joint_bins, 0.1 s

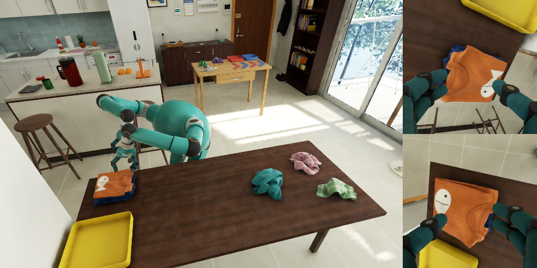R joints 154 40 -86 92 107 -102 -69, 483 -7 220, 25 -24 -94, -83 44 -34, 60, tips 0 -39 146, 12 38 147, -12 38 147. L joints 130 67 -63 94 -78 91 32, 572 121 221, 24 -23 -94, 84 -44 32, 60, tips 0 39 146, 12 -38 146, -12 -38 147. Torso joints 313. Base. Camera 954 910 959, -66 -49 -58, -57 82 -5

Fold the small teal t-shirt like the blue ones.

128 128 128 128 128 128 128 122 128 128 128 128 128 128 128 128 128 128 128 128 127 128 128 128 122 128 128 128 128 128 128 128 128 128 128 126 132 131
